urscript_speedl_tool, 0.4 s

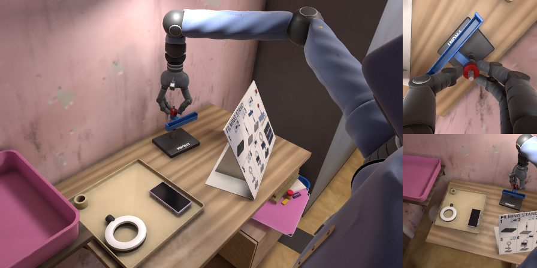R -60 682 1116, 0 100 1, -99 0 12, 23, tips 0 -24 177, 15 22 177, -15 22 178. Base. Camera 851, 4 58 81, 100 -8 0

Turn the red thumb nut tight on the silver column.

speedl(in_tool([0.001, 0.000, 0.000, 0.01, 0.01, 1.65]), a=5)
rq_move(241)
set_thumb([0.000, 0.000, 0.000])
set_index([0.000, 0.000, 0.000])
set_middle([0.000, 0.000, 0.000])
set_base([0.000, 0.000, 0.000])
